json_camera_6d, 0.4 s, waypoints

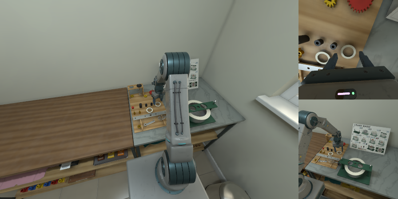R 77 18 881, 1 69 72, 83 -40 38, 69. Base. Head -14 46. Camera 696, 0 -70 -72
{"arm": {"position": [0.077, 0.018, 0.881], "rotation": [-0.550, -0.598, 0.582, 0.835, -0.399, 0.379], "gripper": 0.069}, "base": [0.000, 0.000, 0.000], "head": [-0.248, 0.799]}

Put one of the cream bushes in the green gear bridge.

{"arm": {"position": [0.077, 0.036, 0.898], "rotation": [-0.550, -0.597, 0.584, 0.835, -0.390, 0.388], "gripper": 0.069}, "base": [0.000, 0.000, 0.000], "head": [-0.248, 0.798]}
